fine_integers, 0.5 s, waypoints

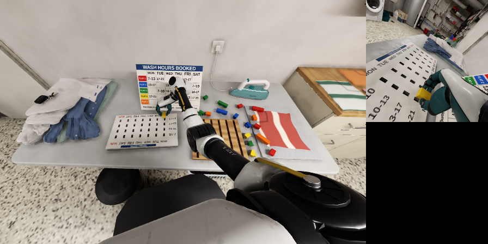R 593 -62 817, -5 16 -99, 24 96 14, 19, tips 15 28 124, 23 62 125, 6 62 125, -10 43 56, -22 42 51. Base. Head -17 52. Camera 88 -25 1419, 55 -18 -81, -30 -95 1
59310,-6225,81670,-3623,-30432,-2288,1897,1499,2833,12414,2340,6238,12523,568,6222,12541,-1001,4316,5561,-2175,4165,5087,0,0,0,-3016,9015

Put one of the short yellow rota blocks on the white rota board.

59269,-6209,80332,-3619,-30439,-2294,437,1710,4531,11916,2208,5351,12237,554,5517,12244,-1015,4346,5537,-2135,4164,5089,-1,-2,3,-3004,8993
